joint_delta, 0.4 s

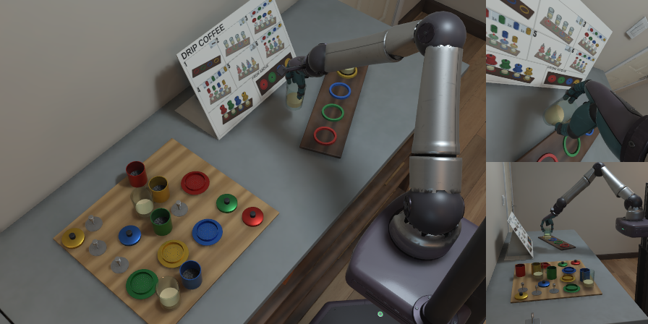R joints 51 52 36 91 -85 24 71, 604 -270 1002, 0 0 -100, 85 -53 0, 51, tips 16 13 125, 24 79 125, 6 79 125, -10 42 56, -22 41 51. Torso joints 804. Base. Camera -35 720 2180, 39 -46 -80, -76 -65 0

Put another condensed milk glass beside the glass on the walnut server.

R596551496423553490398485t501520497i499490499m500489498r500500500l500500500 B500500500
